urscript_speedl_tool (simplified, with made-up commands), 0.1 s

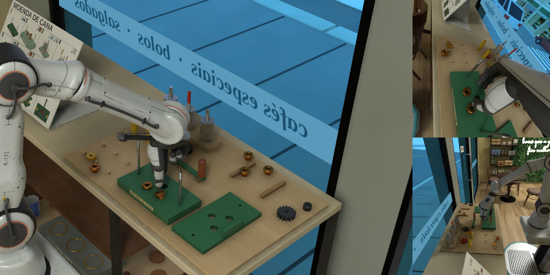R -76 1100 1404, -1 100 -1, -5 1 100, 43, tips 22 34 177, 34 99 178, 9 99 178, -14 57 94, -30 56 84. Base. Camera 1176, 3 57 82, 100 -5 0

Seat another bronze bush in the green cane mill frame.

speedl(in_tool([-0.003, -0.028, 0.011, 0.00, 0.00, 0.00]), a=5)
rq_move(175)
set_thumb([0.000, 0.000, 0.000])
set_index([0.000, 0.000, 0.000])
set_middle([0.000, 0.000, 0.000])
set_ring([0.000, 0.000, 0.000])
set_little([0.000, 0.000, 0.000])
set_base([0.000, 0.000, 0.00])
